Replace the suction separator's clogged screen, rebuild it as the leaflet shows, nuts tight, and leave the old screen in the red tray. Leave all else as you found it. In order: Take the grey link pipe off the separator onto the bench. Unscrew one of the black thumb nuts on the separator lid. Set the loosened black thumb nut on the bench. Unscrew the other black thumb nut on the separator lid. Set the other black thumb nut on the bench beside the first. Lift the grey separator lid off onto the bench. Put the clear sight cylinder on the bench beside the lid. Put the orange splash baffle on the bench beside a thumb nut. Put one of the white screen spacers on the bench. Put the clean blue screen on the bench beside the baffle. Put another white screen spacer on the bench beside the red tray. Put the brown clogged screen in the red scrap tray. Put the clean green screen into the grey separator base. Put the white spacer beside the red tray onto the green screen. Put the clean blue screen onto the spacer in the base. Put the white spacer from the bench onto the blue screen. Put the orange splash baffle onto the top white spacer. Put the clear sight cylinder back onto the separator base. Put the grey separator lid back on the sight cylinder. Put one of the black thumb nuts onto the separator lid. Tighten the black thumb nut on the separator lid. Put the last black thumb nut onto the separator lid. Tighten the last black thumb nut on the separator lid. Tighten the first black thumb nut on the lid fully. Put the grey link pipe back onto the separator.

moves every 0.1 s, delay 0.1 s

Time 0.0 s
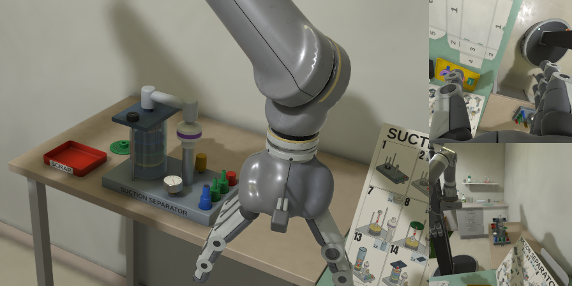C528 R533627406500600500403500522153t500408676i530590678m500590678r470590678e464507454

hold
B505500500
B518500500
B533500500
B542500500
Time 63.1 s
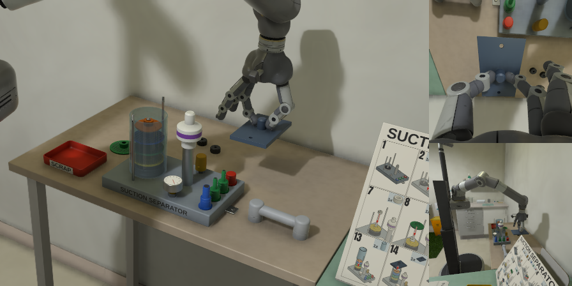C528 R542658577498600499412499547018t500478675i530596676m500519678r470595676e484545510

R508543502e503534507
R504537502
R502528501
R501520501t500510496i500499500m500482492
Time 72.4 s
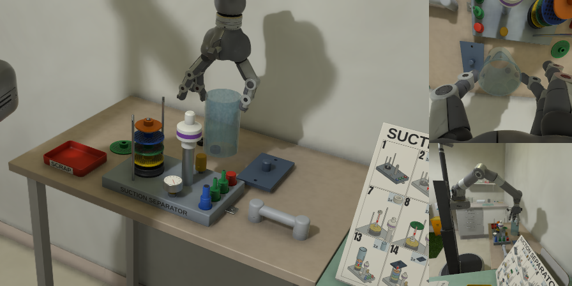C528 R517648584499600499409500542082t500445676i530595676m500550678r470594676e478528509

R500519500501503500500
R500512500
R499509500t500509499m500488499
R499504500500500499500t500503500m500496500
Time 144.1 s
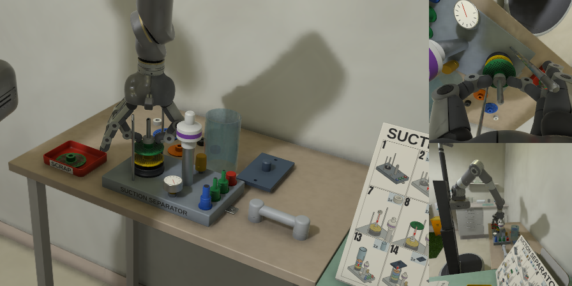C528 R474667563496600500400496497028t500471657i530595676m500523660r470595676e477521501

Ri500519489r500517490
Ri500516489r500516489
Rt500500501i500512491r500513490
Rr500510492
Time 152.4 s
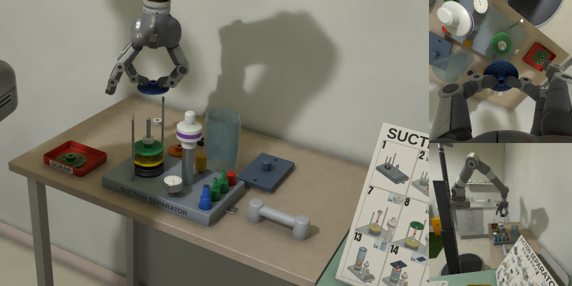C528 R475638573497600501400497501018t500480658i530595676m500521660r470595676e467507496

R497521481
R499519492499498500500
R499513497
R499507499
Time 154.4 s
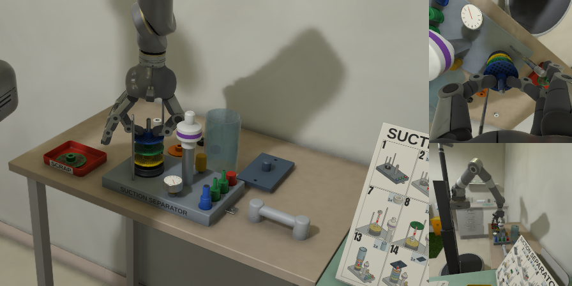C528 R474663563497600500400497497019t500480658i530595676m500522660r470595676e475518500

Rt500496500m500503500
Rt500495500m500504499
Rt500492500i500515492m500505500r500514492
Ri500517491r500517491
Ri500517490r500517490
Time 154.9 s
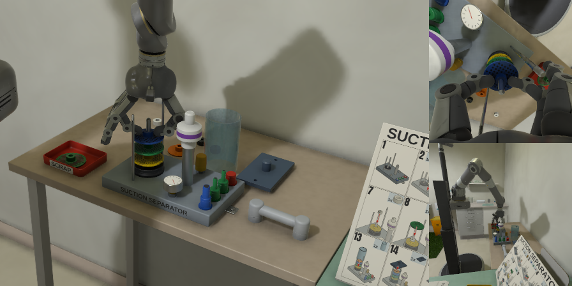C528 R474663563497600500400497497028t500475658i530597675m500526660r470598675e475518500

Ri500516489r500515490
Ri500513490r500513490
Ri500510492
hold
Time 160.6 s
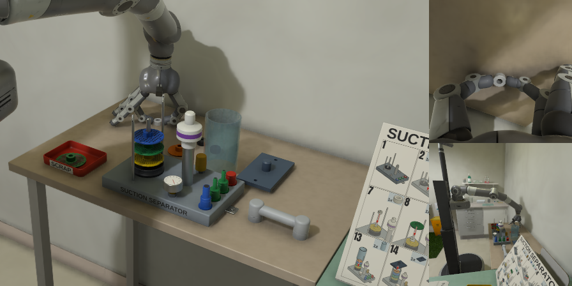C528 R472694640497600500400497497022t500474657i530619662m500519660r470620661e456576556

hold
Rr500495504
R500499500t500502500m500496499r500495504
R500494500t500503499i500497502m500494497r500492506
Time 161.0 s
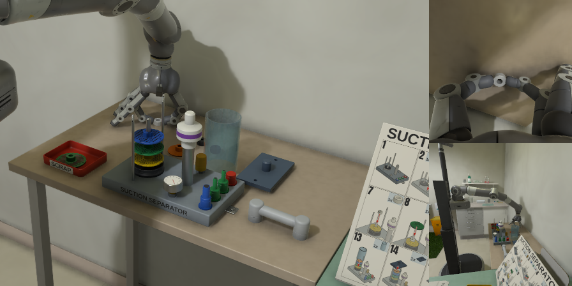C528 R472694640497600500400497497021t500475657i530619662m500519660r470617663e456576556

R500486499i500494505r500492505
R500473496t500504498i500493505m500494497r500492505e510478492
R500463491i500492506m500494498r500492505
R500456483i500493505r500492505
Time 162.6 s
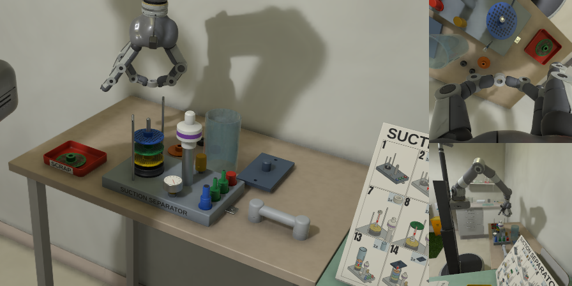C528 R473642587497600501400497497020t500476657i530607671m500519660r470595676e470515510

R499496450e494482465
R500506458
R500515468
R500519481
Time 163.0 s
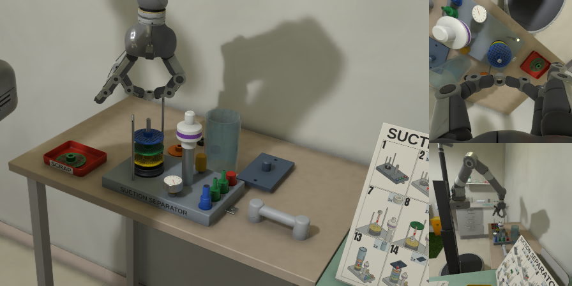C528 R474642567497600501400497497020t500476657i530607671m500519660r470595676e468507494

R500518492
R499512497
R500506499
hold
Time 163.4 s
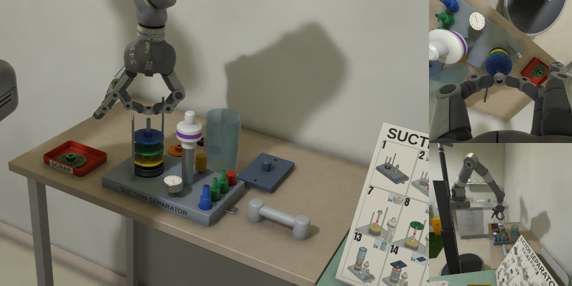C528 R474649563496600500400496497020t500476657i530607671m500519660r470595676e470509493

hold
hold
R499504501
R500507501
R500510501
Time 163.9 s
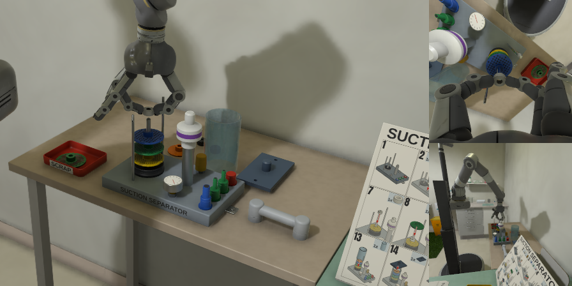C528 R474649563496600500400496497020t500476657i530607671m500519660r470595676e470510494

R500512500
R500513500
R500513500
R500512500
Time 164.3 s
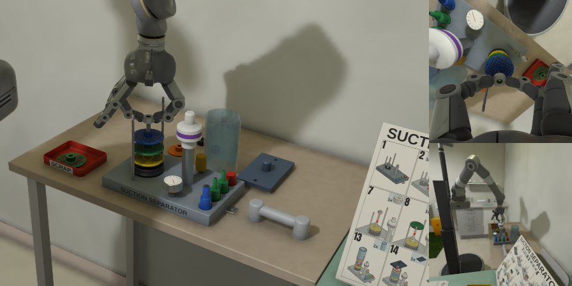C528 R474655563496600500400496497020t500476657i530607671m500519660r470595676e472513496

R500510500
R500508500
R500506500t500503499i500501499m500495498
Rt500501500i500501500m500498500
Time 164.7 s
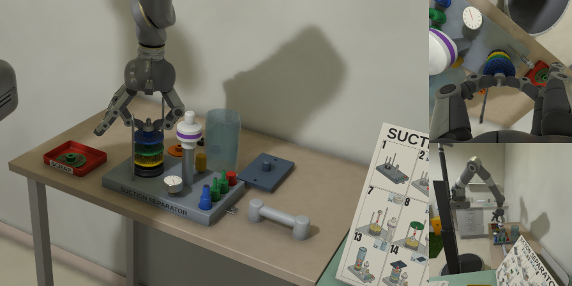C528 R474659563496600500400496497020t500476657i530607671m500519660r470595676e474516498

Rt500499500m500501500
Rt500498500i500501499m500502500
Rt500496500m500503500
Rt500495500m500504500
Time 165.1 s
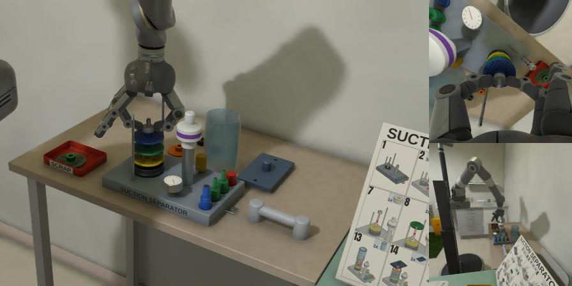C528 R474660563496600500400496497022t500475658i530606671m500520661r470595676e474516499

Rt500494500i500509494m500507499r500514493
Rt500498500i500514490r500520489
Rm500504500r500517490
Ri500507494r500515489
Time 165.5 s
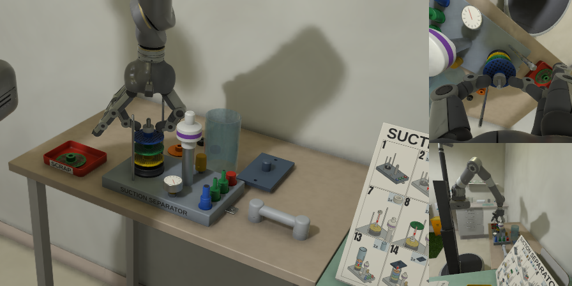C528 R474660563496600500400496497033t500470657i530614666m500526660r470606671e474516499

Ri500506495r500512491
hold
Rr500506496
Ri500503497
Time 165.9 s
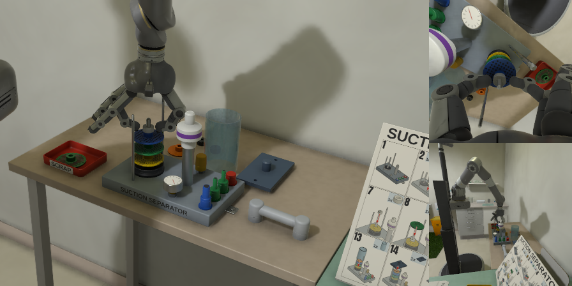C528 R474660563496600500400496497034t500470657i530621660m500528660r470622659e474516499

Ri500502498
R500499500i500502498e501502497
R500494500i500504497r500502498
R500487499
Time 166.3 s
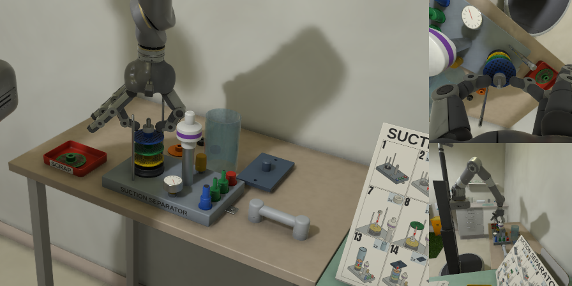C528 R474660564496600500400496497034t500470657i530622660m500528660r470623659e474516498

R500476500500502500500i500502498
R500470502500505500500
R502471505500509500500
R505476510500512500500
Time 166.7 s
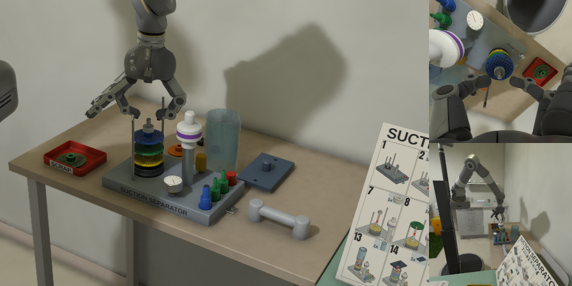C528 R474650564497600500400497500034t500470657i530625657m500528660r470623659e470510495

R508481516500514500500
R510486521500515500500
R512491526499516501500e504507514
R514497529500517501500e507512518
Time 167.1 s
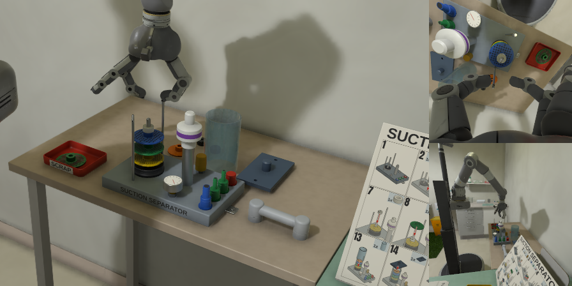C528 R477641570497600501402497521034t500470657i530625657m500528660r470623659e467507496

R515504531500518500500e507514522
R514509530500518499500
R513515529500518499500
R512519527501517499500
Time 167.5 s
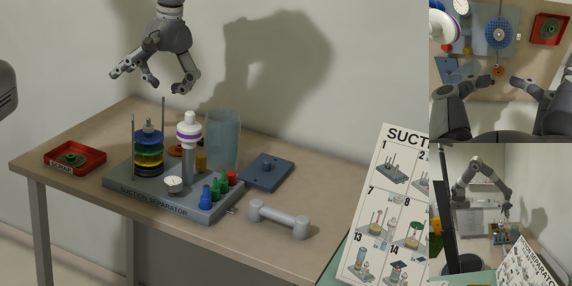C528 R483642584497600501412496547034t500470657i530625657m500528660r470623659e470513506

R512522524501517500500
R511525521501518500500
R509529518500518499500
R507531516500518499500
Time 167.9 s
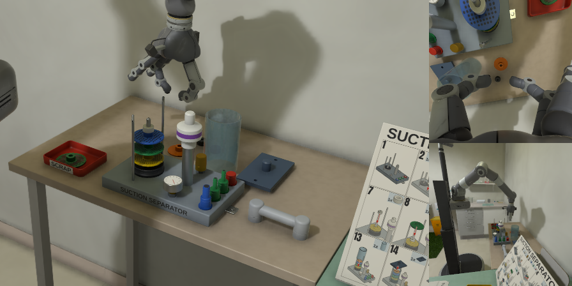C528 R487652595497600502428496569034t500470657i530625657m500528660r470623659e472523517

R505532513501518499500e505524516
R504533509501518499500
R503534506501518500500
R502534504501517499500
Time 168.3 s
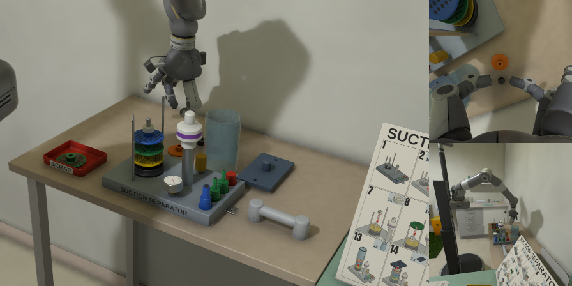C528 R490667601498600502451497587034t500470657i530625657m500528660r470623659e474534525

R501532502500513499500
R500529501500509500500
R500525500501505500500
R500520499
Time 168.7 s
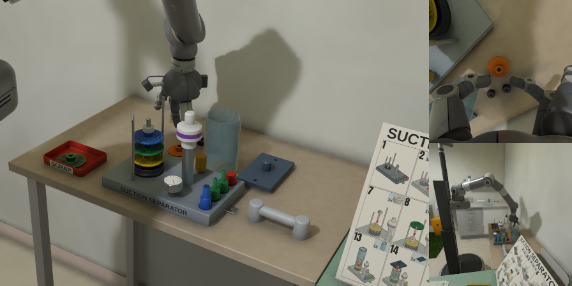C528 R490681602498600503470497595034t500470657i530625657m500528660r470623659e474543531

R500512499
R500505500
hold
hold
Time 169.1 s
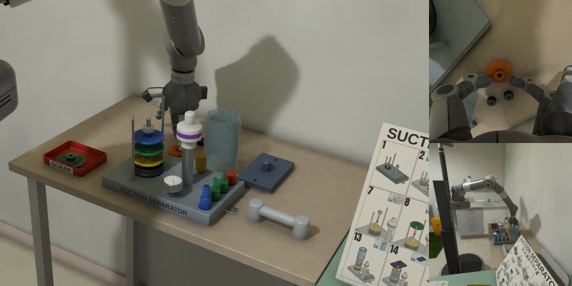C528 R491687602499600503471496596034t500470657i530625657m500528660r470623659e474547532

hold
R500503500
R500507500
R500510500
R500511500
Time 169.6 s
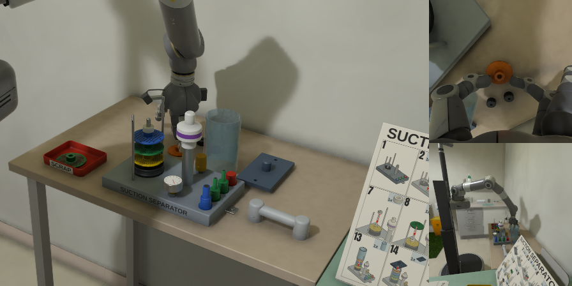C528 R490689602499600503471496596034t500470657i530625657m500528660r470623659e474549533

R500509500
R500506500
hold
hold
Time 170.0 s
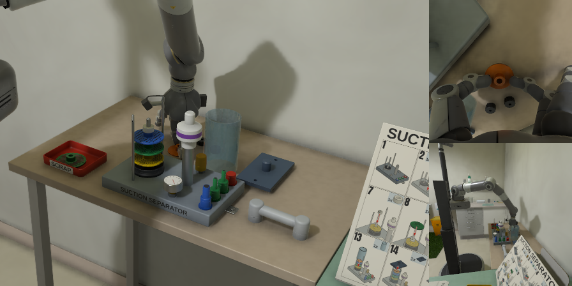C528 R490692602499600503471496596034t500470657i530625657m500528660r470623659e475552534

R500500500t500504501m500496500r500502498
Rt500505501m500495500
Rm500495500
Rt500503500m500495500
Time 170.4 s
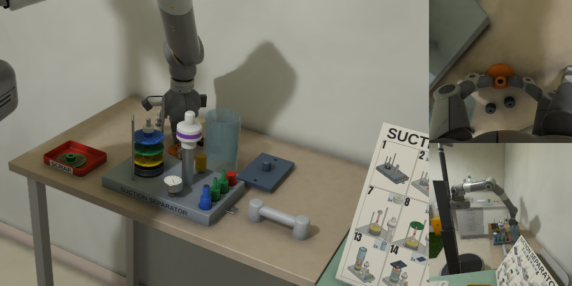C528 R491692602499600503471496596028t500474658i530625657m500524660r470622659e474552534

Rt500503500m500495500
Rm500495500
Rt500503500m500501500
Rt500504500
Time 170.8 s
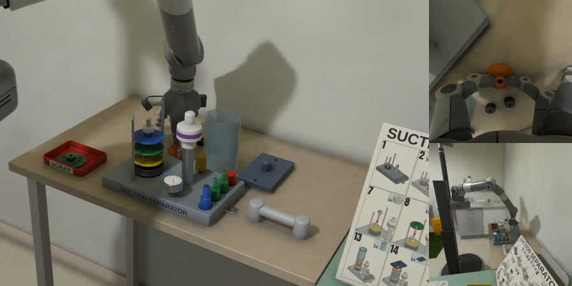C528 R490692602499600503471496596020t500476658i530625657m500519661r470622659e474552534

Rt500500499i500499501m500497498r500502498
Ri500494505m500495498r500499501
Rt500499499i500493506r500497502
Ri500493506r500497502
Ri500493505r500497502
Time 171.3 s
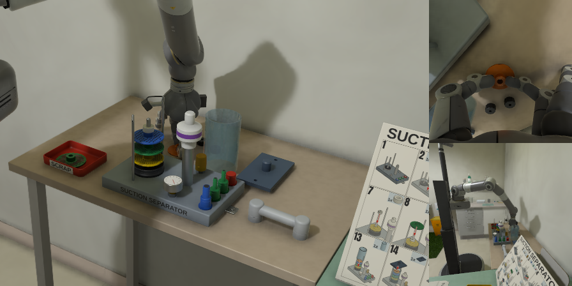C528 R490693602499600503471496596019t500477657i530620661m500519660r470620661e474552534

Rr500494504
Rt500501500i500496503r500493505
R500499500t500502499i500496502m500496499
R500494500t500503499i500492505m500495499r500493505
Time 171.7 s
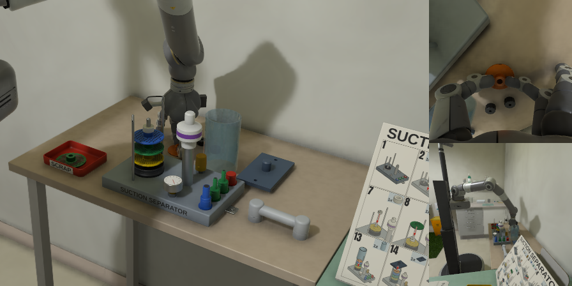C528 R490693602499600503471496596019t500477657i530614666m500518660r470614665e474552534

R500486500i500492505r500492505
R500474500t500504498i500492505m500495498r500492505e500482492
R499464499500499500500i500492505r500492505e499475489
R500457500500496500500t500504499i500492504r500492504e497471488
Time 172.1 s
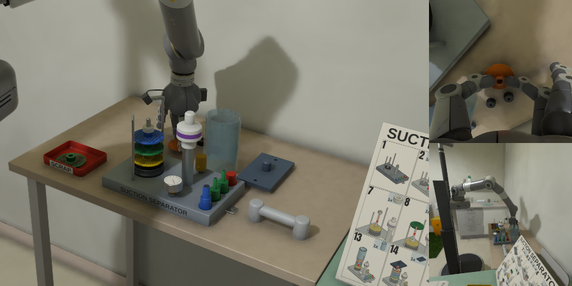C528 R491686602499600504471496596018t500477657i530605671m500518660r470606671e474547532

R499457499499492500500i500493503e496472488
R499460499499488500500
R499464497500484501500i500497501m500494498r500496502
R498465495500482501500
